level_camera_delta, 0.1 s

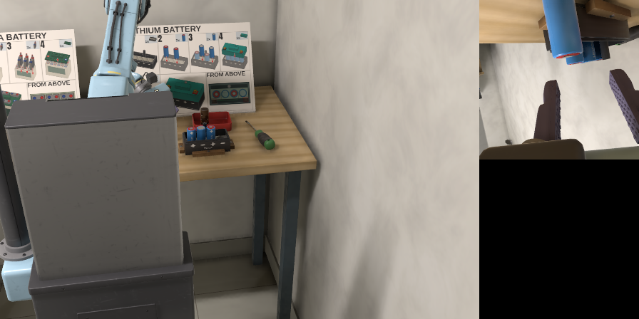R -216 739 1520, 68 57 -45, 56 -1 83, 45. Camera 835, 1 50 86, 100 -1 0

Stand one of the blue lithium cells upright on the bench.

R497506496499491497500
